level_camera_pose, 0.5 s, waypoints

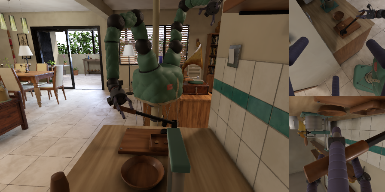R -94 278 693, 37 37 -85, 68 52 52, 60. L 388 -203 1030, -45 57 -69, -89 -25 38, 102. Camera 413, 0 28 96, 100 0 0
R476569423537537415568552552060 L597449507455557431411475538102

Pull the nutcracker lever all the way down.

R476548441533532411548575545100 L597449508455557431411475538102
